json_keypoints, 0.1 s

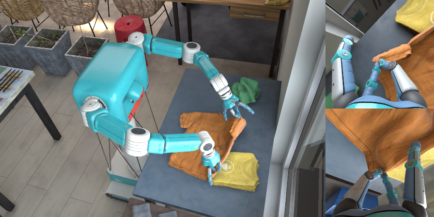R 614 -265 90, 21 0 -98, 98 1 21, 0, tips 0 -1 124, 83 0 119, 0 11 127, -75 0 122. L 671 40 144, 53 -16 -83, -6 -99 16, 0, tips 0 4 124, 75 0 122, 0 -3 127, -76 0 122. Base. Camera 765 -1001 1369, -30 60 -74, 94 32 -12
{"right": {"points": [588.5, -265.3, 207.3, 603.8, -265.2, 87.9, 623.4, -265.0, 92.1], "thumb": [0.0, -0.8, 123.8], "index": [82.8, 0.0, 119.0], "middle": [0.0, 10.8, 127.1], "ring": [-75.2, 0.0, 122.1]}, "left": {"points": [607.2, 59.7, 243.3, 670.4, 30.1, 145.2, 671.5, 49.8, 142.0], "thumb": [0.0, 4.1, 124.1], "index": [75.4, 0.0, 121.5], "middle": [0.0, -3.3, 126.8], "ring": [-75.7, 0.0, 121.9]}, "base": [0.0, 0.0, 0.000]}

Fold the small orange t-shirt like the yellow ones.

{"right": {"points": [583.2, -264.4, 204.9, 597.4, -264.4, 85.3, 617.0, -264.3, 89.4], "thumb": [0.0, 31.2, 93.9], "index": [84.3, 0.0, 117.3], "middle": [0.0, -36.6, 75.2], "ring": [-74.9, 0.0, 122.2]}, "left": {"points": [595.2, 61.1, 246.6, 649.8, 33.6, 142.9, 650.7, 53.4, 140.0], "thumb": [0.0, -28.4, 94.5], "index": [75.5, 0.0, 121.4], "middle": [0.0, 46.5, 73.8], "ring": [-75.7, 0.0, 121.7]}, "base": [-0.2, 0.0, 0.000]}
